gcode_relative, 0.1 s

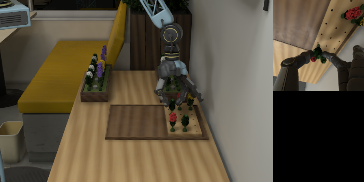R 608 -564 133, -3 -13 -99, 98 -20 0, 26, tips 0 -27 175, 30 113 166, 0 22 177, -30 113 166. Base. Camera -224 -1707 780, 46 80 -39, 87 -50 0

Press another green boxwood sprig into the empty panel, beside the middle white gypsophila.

G91 G1 X7.9 Y11.7 Z17.3 A0.0 B0.0 C0.0 S10.5
M100 (index) 0.0 -3.3 1.3
M100 (ring) 0.0 -2.4 1.9
